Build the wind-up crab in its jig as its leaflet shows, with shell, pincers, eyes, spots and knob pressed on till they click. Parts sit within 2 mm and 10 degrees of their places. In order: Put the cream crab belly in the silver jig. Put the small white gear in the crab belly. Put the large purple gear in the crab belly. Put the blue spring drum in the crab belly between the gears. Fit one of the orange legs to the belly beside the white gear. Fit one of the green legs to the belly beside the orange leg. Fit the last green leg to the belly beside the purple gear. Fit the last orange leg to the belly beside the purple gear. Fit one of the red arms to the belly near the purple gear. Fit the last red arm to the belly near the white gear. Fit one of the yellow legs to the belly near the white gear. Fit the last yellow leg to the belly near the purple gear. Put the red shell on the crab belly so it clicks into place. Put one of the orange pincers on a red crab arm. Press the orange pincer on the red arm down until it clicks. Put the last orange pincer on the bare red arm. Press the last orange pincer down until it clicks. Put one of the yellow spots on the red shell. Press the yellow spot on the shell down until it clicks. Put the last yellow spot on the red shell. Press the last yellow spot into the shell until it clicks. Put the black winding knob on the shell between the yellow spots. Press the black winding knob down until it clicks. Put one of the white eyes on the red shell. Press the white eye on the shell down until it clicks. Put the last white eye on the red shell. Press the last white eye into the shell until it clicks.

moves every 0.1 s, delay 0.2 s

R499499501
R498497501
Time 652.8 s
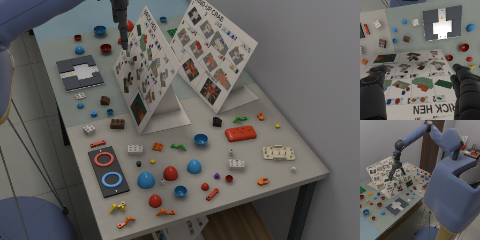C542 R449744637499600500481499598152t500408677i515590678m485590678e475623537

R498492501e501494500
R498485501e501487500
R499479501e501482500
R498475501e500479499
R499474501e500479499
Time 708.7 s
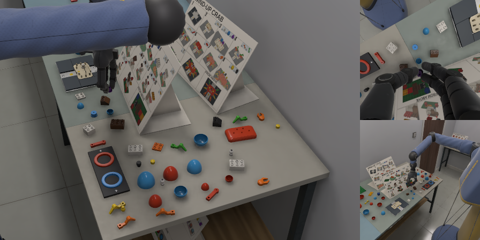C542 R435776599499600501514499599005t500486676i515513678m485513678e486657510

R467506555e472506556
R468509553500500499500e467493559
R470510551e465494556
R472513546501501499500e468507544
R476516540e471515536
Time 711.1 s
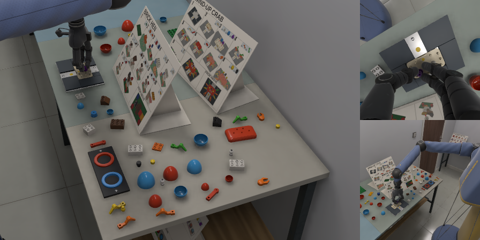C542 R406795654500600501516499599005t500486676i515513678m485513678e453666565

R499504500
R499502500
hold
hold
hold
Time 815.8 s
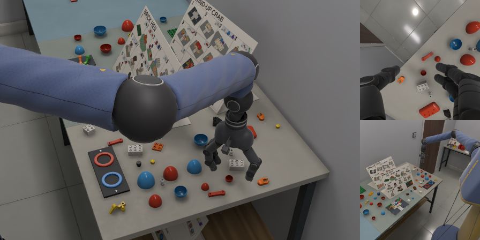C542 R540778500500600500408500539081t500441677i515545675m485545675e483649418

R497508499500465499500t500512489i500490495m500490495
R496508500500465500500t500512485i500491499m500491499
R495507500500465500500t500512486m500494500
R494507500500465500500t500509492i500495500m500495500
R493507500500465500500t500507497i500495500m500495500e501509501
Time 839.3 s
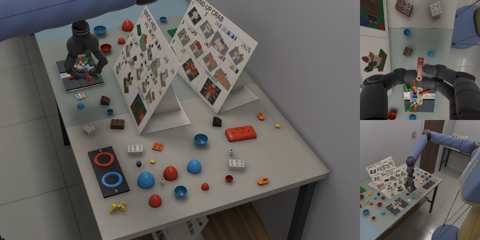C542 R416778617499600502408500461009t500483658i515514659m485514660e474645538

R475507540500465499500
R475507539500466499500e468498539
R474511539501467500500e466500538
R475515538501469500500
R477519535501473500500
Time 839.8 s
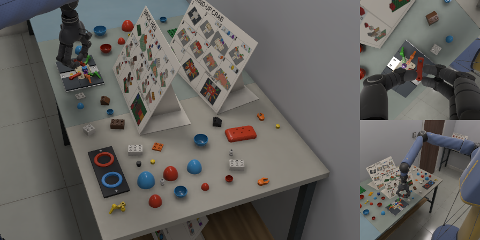C542 R402781640500600500453500412009t500483658i515514659m485514660e457643562

R480522531501479500500
R483522524501486500500
R487521517501491499500
R493517510
R496512505501499500500
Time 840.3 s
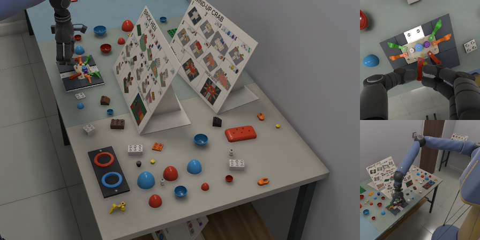C542 R391792659499600500497500400009t500483658i515514659m485514660e439648579

R497507501
R498503500
hold
R499499500501500500500
hold
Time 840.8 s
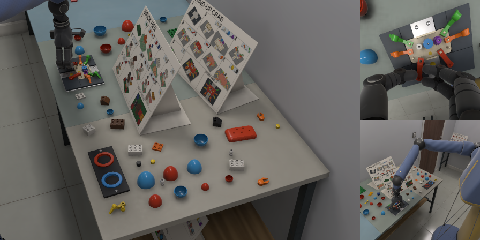C542 R389799662499600501502501400009t500483658i515514659m485514660e435653582

hold
hold
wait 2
R500500498
R500502498500499500500
R500504498
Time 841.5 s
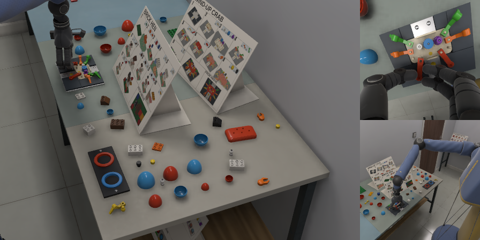C542 R389799662499600501502501400009t500483658i515514659m485514660e436653582

R500505497499499500500
R500506498
R499505500
R498504500
hold
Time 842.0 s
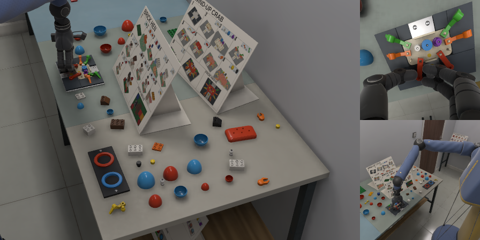C542 R390802661499600501503501400009t500483658i515514659m485514660e436654582

R499501499
hold
hold
R499499501500502500500
R499499501500504500500
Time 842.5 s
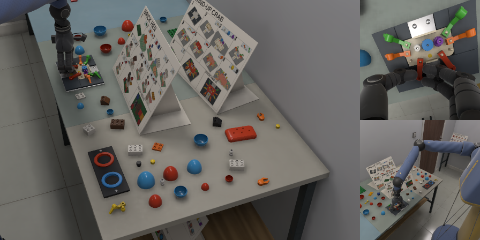C542 R390803661499600501503501400009t500483658i515514659m485514660e436655582

hold
hold
Rt500502500i500499500m500498499
Rt500501500m500499500
Rt500499500i500501500m500501500
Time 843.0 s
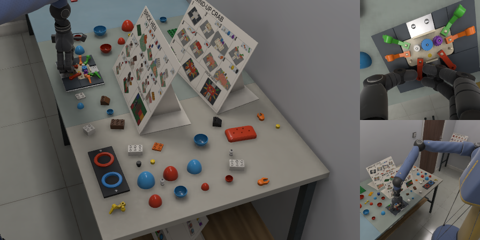C542 R390803661498600501500501400009t500483658i515514659m485514660e436656582

Rt500498500i500502500m500502500
Rt500496500i500504500m500504500
hold
Ri500503500m500503500
Rm500502500
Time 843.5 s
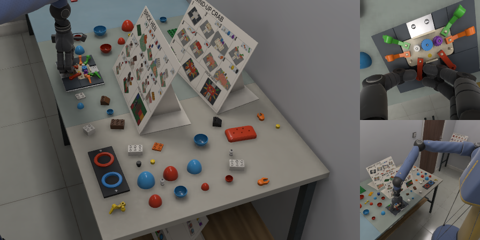C542 R390803661499600501500501400015t500480658i515517660m485517660e436656582

hold
R499497500i500501500
R499493500
R498486500
R498480500
R499475500
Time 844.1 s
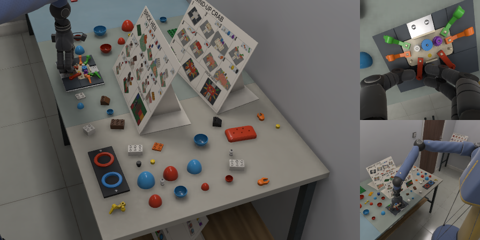C542 R390802661499600501500501400018t500479658i515519660m485519660e436655581

R499472500e502480499
R499475499
R499480500
R499487500
R499493500
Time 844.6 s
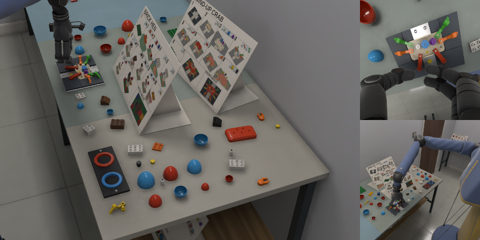C542 R390789661499600501500501400019t500479658i515520660m485520660e438645580

R499496500
hold
hold
hold
Rt500497503i500503503m500503503
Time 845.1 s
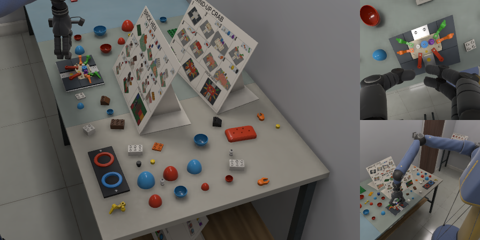C542 R390786661498600501500501400019t500479658i515520660m485520660e438643580

Rt500486512i500518514m500518514
Rt500461520i500543520m500543520
Rt500444516i500557515m500557515
Rt500447505i500549504m500549504
Rt500471498m500528497
Rt500486497i500512497m500512497
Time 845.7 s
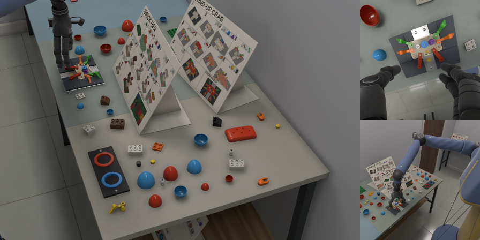C542 R390786661498600501500501400118t500430680i515571682m485571682e438643580

Rt500495498
hold
B500499501
B500496505
B501495506
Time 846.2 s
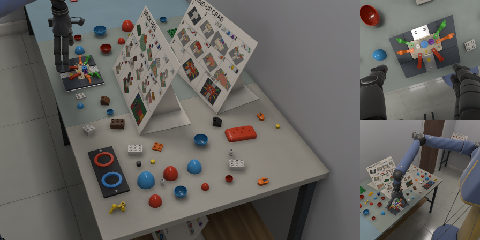C542 R390786661498600501500501400152t500408677i515590678m485590678e438643580

hold
hold
hold
hold
hold
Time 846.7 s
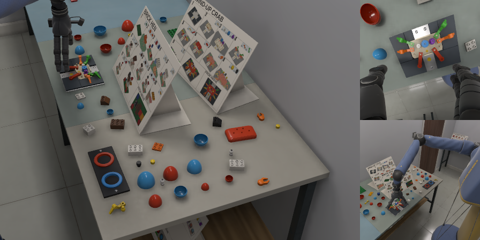C542 R389786661498600501501501400152t500408676i515590678m485590678e438643581

hold
R499498500t500502500i500499500m500499500
R499496499t500511500i500490500m500490500
R499493498t500513500i500488500m500489500
R500492495t500511500i500489499m500490499
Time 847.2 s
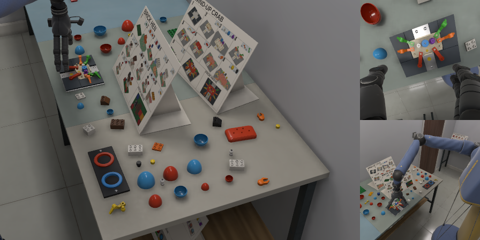C542 R389785661498600501501501400152t500409677i515589678m485589679e438643581

R502492489500501500500t500508500i500490499m500490499
R505493481500502500500t500506500i500489500m500489500
R510495471500504500500t500506500i500488500m500488500
R513497461500506500500t500506500i500488500m500488500
R516498452499510500500t500507500i500488500m500489500
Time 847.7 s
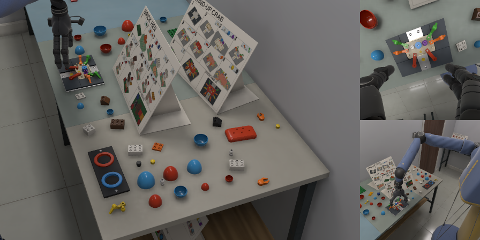C542 R391782655499600501498501400121t500426677i515569678m485570678e443640577

R518498445499515500500t500508500i500488500m500488500e534500465
R520499442499518500500t500508500i500488500m500488500e537501459
R520499440499520500500t500509500i500488500m500488500e537504456
R520500439499522501500t500509500i500488500m500488500e536505452
R520501439499523501500t500510500i500488500m500488500e532505452
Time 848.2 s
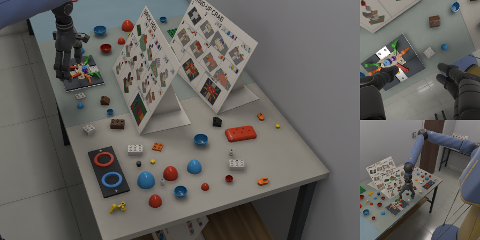C542 R403781622499600502468501405088t500439677i515548678m485549678e466639552

R520501439498523500500t500509500i500488500m500488500
R520499441499523500500t500511500i500488500m500488500
R520501440499523500500t500511500i500488500m500488500
R520500439498523500500t500512500i500488500m500488500e525502442
R520500439498523500500t500512500i500490500m500489500e521500442
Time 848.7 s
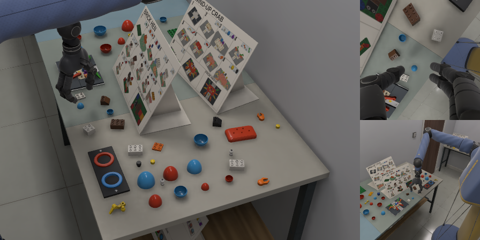C542 R413782592499600502433500426057t500453677i515532678m485533678e480641529

R520499440499523500500t500513500i500495500m500494500e519504436
R520498440499522500500t500513500i500496500m500496500e517504430
R520498440499522500500t500513500i500498500e513503428
R519497442499522500500t500506498i500493498m500493498e509503426
R519498442499522500500t500503500i500499500m500499500e504503426
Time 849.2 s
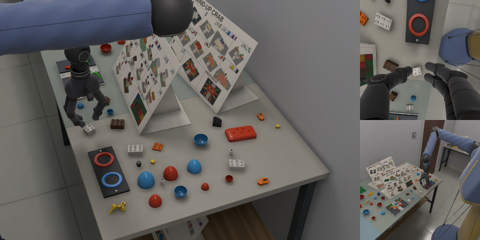C542 R425782557499600501408499462026t500473677i515521678m485521678e492643494

R519498443499521500500t500502500i500501500e500501423
R518499445499521500500
R518501447499520500500
R517503448499519500500
R517502450499518500500e481507425
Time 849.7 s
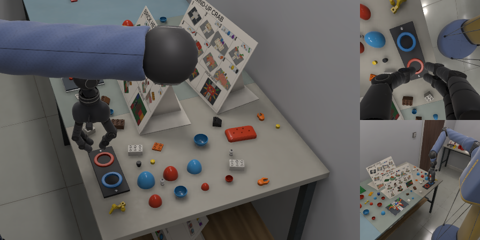C542 R436781526499600501400498503018t500479677i515519678m485519678e493644452

R517504451499516500500e478507429
R517506452499515500500e474510429
R515509455499512500500e469516433
R514511458499509499500e469517440
R512513466499506499500e473515455
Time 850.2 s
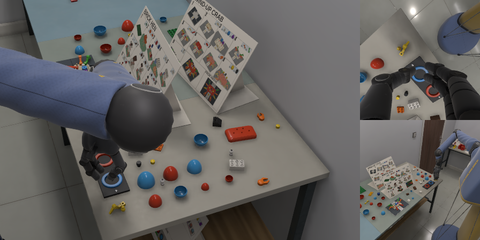C542 R446785498498600501406498534018t500479677i515520678m485519678e482649410

R509513474500504499500e477511466
R506511483e485505479
R502508490e491502489
R500505495e495502494
R499502498e496502496
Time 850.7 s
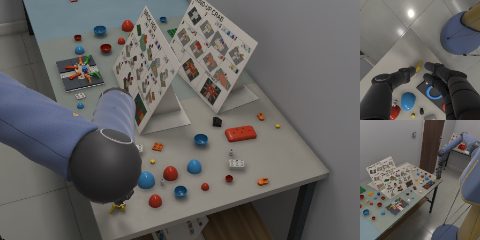C542 R452792483499600501409498542018t500479677i515520678m485519678e469656388

R499499500500500500500
hold
R499499501
hold
hold
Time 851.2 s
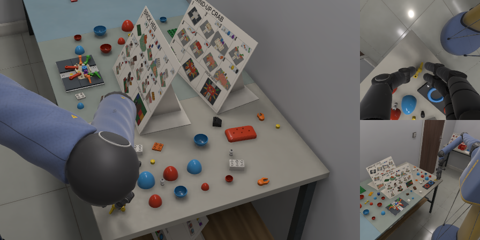C542 R452793482498600501409498542018t500479677i515520678m485519678e468656387

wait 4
R498498501
hold
hold
hold
R499501500
R498503501
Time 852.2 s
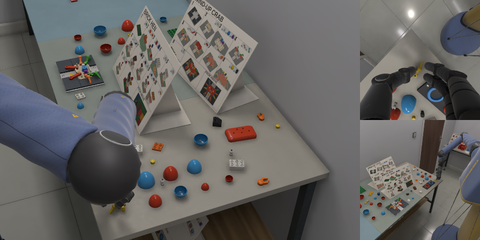C542 R452793482498600501409498542018t500479677i515520678m485519678e468656388

R498506501
R498508501
R498509501
R498509500
R498506500
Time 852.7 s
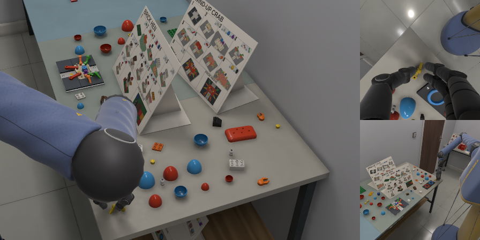C542 R452798483498600501409498542018t500479677i515520678m485519678e470657390

R498503500
hold
R499499500
hold
hold
Rt500504500i500496500m500496500
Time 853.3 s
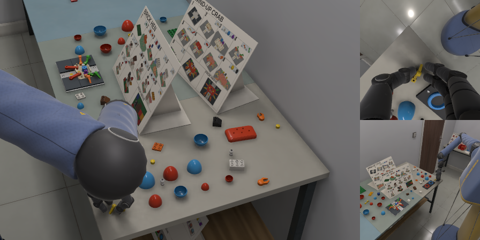C542 R452800482498600501409498542018t500479677i515520678m485519678e471658391

Rt500505500m500495500
Rt500505500i500496500m500495500
Rt500504500i500495500m500496500
Rt500503499i500498499m500497499
Rt500505498i500497499m500496498
Ri500498499
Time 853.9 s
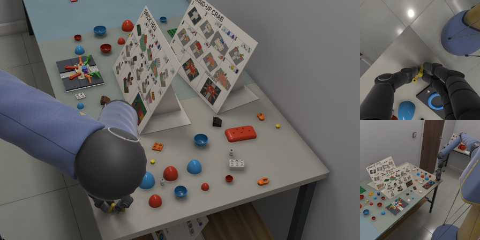C542 R452800482498600501409498542008t500485677i515515678m485514678e471658391

Ri500498500m500496499
hold
hold
R499497500m500495498
R499495500
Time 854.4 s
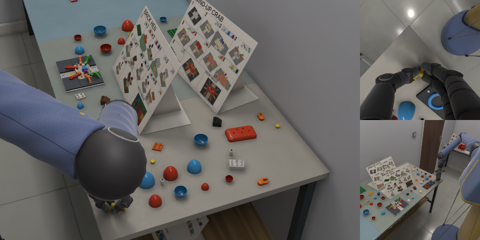C542 R452800482498600501409498542004t500487676i515512677m485514678e471658391

R498490502
R497484504500501500500
R496477509
R494472517500502499500
R490471529499504499500
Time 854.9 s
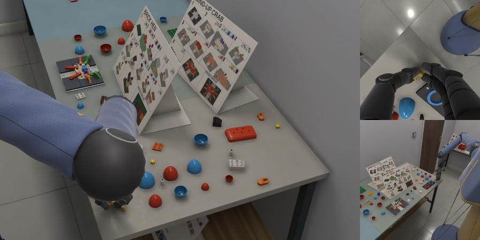C542 R452796483498600501410498543003t500486676i515511677m485513678e470657390

R486472539499506500500
R483476549499508501500e529495552
R481480555500510500500e531493563
R480486557500512500500e529493569
R480489556500513500500e524496569
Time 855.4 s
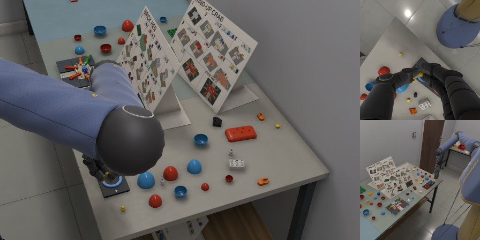C542 R445780504499600501415498553003t500486676i515511677m485513678e484654416

R480492557500513500500e518497570
R480495556500513501500e514499568
R480497558501514501500e509500567
R480498558501514500500e505502566
R480496561501514500500
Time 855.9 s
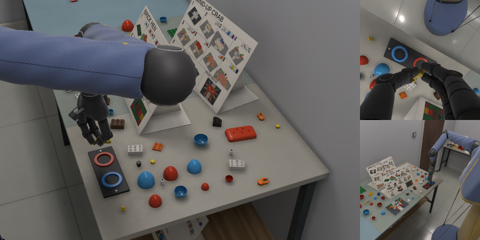C542 R436777533499600501429498571003t500486676i515511677m485513678e493652450

R479499561501515500500
R479499559501515500500e494505560
R479498558501514500500e491503558
R479498559502514500500e487503557
R478497560502514500500
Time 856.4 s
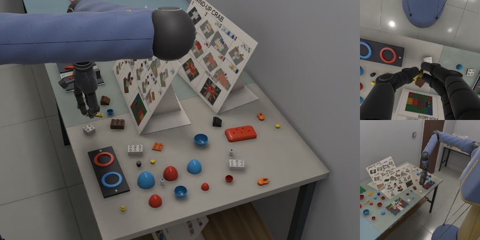C542 R425777567499600501452498588003t500486676i515511677m485513678e492653491

R478496559501514500500
R478496558501514500500e481496552
R479497557502514500500e478484552
R478497557501514500500e475490551
R478499556501513500500e474504547
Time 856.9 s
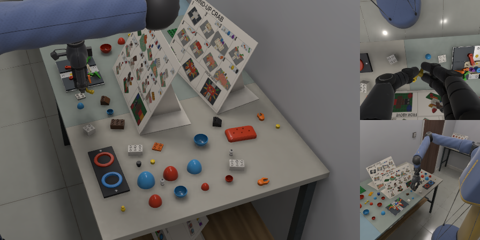C542 R414776600499600502478498597003t500486676i515511677m485513678e483654524

R478500559501514500500e471508547
R479503558501514499500e469511545
R478506558501513499500e465513546
R478508557501512499500e463514544
R480509555501511499500e462514541
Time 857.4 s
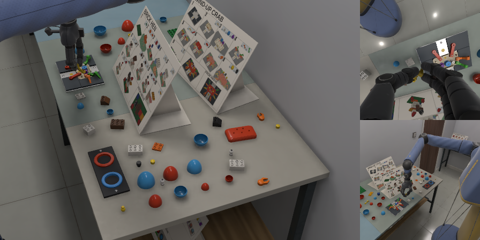C542 R403776633500600502505498600003t500486676i515511677m485513678e466653553

R482512550501509499500e464516535
R484515544501506499500e465516531
R487516535502504499500e470515525
R490515526502502499500
R494514516
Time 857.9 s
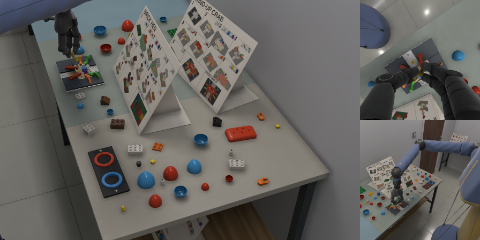C542 R392783662501600501524499597003t500486676i515511677m485513678e445660575

R497511509
R498506504501500500500
R499503501
R499501500
R499500499
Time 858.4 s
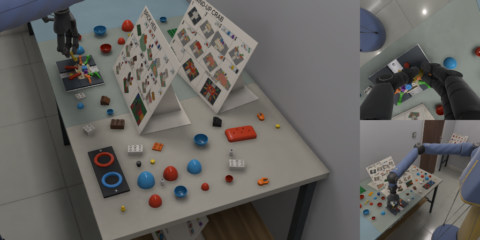C542 R389790672501600502526498597003t500486676i515511677m485513678e437665581

hold
hold
hold
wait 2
R498501500500500499500
R498502500501500498500
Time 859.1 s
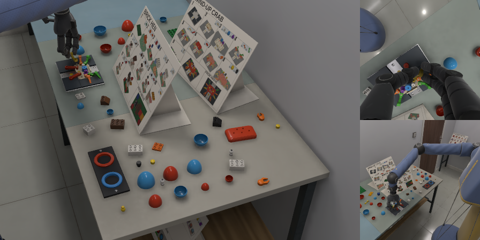C542 R390791672501600503526497597003t500486676i515511677m485513678e437666581

R498504501501499497500
R499506501501499497500
R498507501501499497500
R499506500501499497500
R499505500
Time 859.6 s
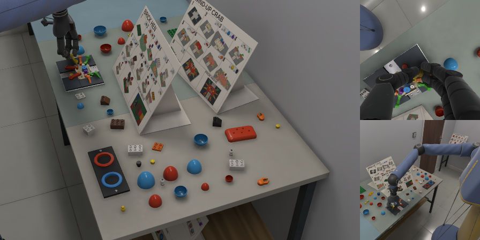C542 R389794672505600504525495597003t500486676i515511677m485513678e435667582

R498504500
R498502500
R499501500
hold
hold
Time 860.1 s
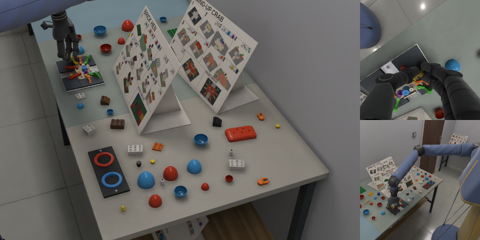C542 R389796672507600505524494597003t500486676i515511677m485513678e434668582

hold
Rt500501500m500497499
Rt500499500m500499500
Rt500499500i500502500m500502500
Rt500497500i500503500m500503500
Ri500504500m500503500
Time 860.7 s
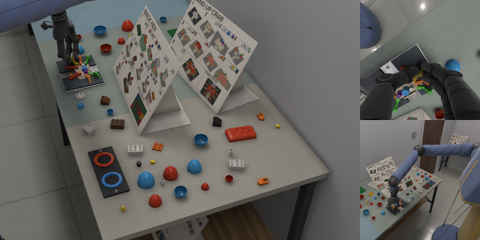C542 R389797672507600505524494597005t500485676i515511677m485514678e434669582

hold
Rt500498500i500503501m500502500
hold
R499498499i500502501
R499497499
R499494500t500499500
R499491500i500501500
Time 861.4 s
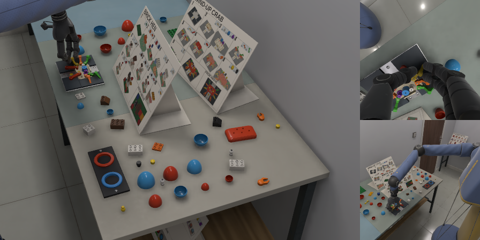C542 R389796672507600505524494597013t500482676i515516678m485518678e434668582

R499490500
R498490500
R498491499e498494503
R499494499
hold
